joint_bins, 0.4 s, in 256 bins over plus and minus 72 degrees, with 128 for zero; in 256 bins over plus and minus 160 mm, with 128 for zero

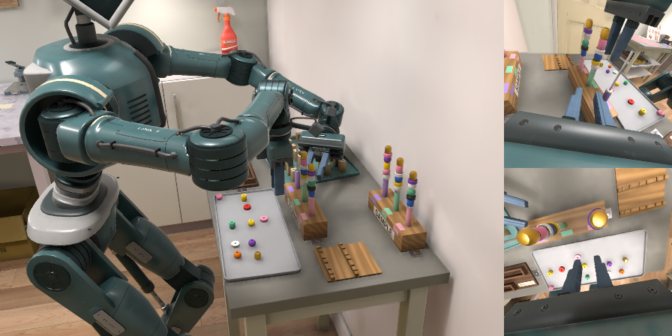R joints 92 30 -93 108 -89 88 -114, 411 -78 915, 0 0 -100, 20 -98 0, 23. L joints 73 31 -94 65 -23 68 -101, 497 38 880, -28 -89 -34, -95 30 1, 22. Torso joints 352. Base. Camera 423 -1051 1478, -6 88 -47, 100 4 -6

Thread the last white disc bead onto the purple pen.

118 146 119 155 112 119 155 63 125 155 125 168 129 89 134 51 130 128 128 128
